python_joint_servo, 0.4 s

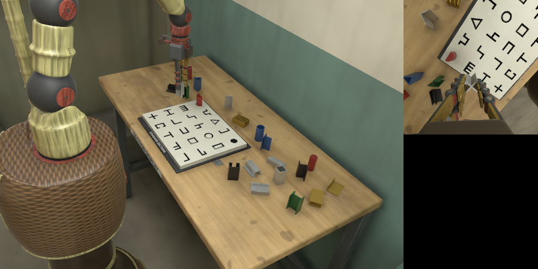R joints -30 14 27 98 0 40 75, 502 272 144, 1 0 -100, -70 -71 -1, 24. Torso joints 270. Base. Camera 70 -939 876, 32 72 -61, 93 -37 4
arm.servo_j([-0.524, 0.252, 0.463, 1.712, -0.008, 0.701, 1.309])
arm.gripper.move(0.024)
torso.move(0.270)
base.move(0.000, 0.000, 0.000)

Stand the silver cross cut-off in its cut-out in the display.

arm.servo_j([-0.599, 0.087, 0.546, 1.938, -0.009, 0.568, 1.293])
arm.gripper.move(0.000)
